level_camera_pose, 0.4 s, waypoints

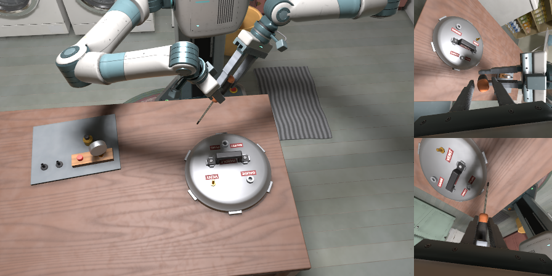R 55 882 718, 37 89 27, -58 0 81, 28. L 83 844 740, -52 77 -37, -63 -64 -44, 52. Base. Camera 1109, 2 85 53, 100 -3 0
R514721430537589527442500581028 L521711435448577463437436456052 B500500500

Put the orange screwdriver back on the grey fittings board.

R508722430537589526442500581019 L530706437450577461428438469052
